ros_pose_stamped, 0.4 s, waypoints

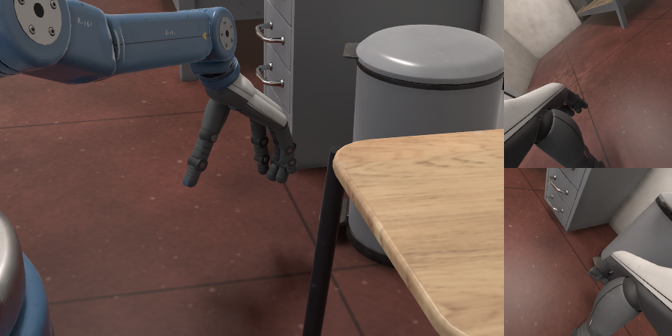R 280 -615 170, -4 20 -98, 45 -87 -20, 136, tips 21 -16 175, 30 148 177, 6 149 178, -18 150 173, -40 147 146. L 409 -78 203, 0 0 -100, -100 0 0, 136, tips 21 15 175, 30 -148 177, 6 -149 178, -18 -150 173, -40 -147 146. Camera -974 -396 815, 88 -18 -45, -20 -98 0
right_pose: {position: {x: 0.2802, y: -0.6146, z: 0.1702}, orientation: {x: -0.968, y: -0.230, z: -0.002, w: 0.102}}
right_gripper: {position: 0.1363}
right_thumb: {thumb_x: 0.0213, thumb_y: -0.0155, thumb_z: 0.1753}
right_index: {index_x: 0.0299, index_y: 0.1485, index_z: 0.1770}
right_middle: {middle_x: 0.0056, middle_y: 0.1492, middle_z: 0.1779}
right_ring: {ring_x: -0.0178, ring_y: 0.1497, ring_z: 0.1727}
right_little: {little_x: -0.0399, little_y: 0.1470, little_z: 0.1459}
left_pose: {position: {x: 0.4093, y: -0.0781, z: 0.2025}, orientation: {x: -0.707, y: 0.707, z: 0.002, w: 0.000}}
left_gripper: {position: 0.1363}
left_thumb: {thumb_x: 0.0213, thumb_y: 0.0154, thumb_z: 0.1753}
left_index: {index_x: 0.0299, index_y: -0.1485, index_z: 0.1770}
left_middle: {middle_x: 0.0056, middle_y: -0.1490, middle_z: 0.1779}
left_ring: {ring_x: -0.0178, ring_y: -0.1498, ring_z: 0.1727}
left_little: {little_x: -0.0398, little_y: -0.1470, little_z: 0.1458}

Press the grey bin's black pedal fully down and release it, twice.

right_pose: {position: {x: 0.3272, y: -0.6356, z: 0.1427}, orientation: {x: -0.991, y: -0.026, z: 0.004, w: 0.130}}
right_thumb: {thumb_x: 0.0212, thumb_y: -0.0155, thumb_z: 0.1753}
left_pose: {position: {x: 0.4090, y: -0.0780, z: 0.2024}, orientation: {x: -0.707, y: 0.707, z: 0.001, w: 0.000}}
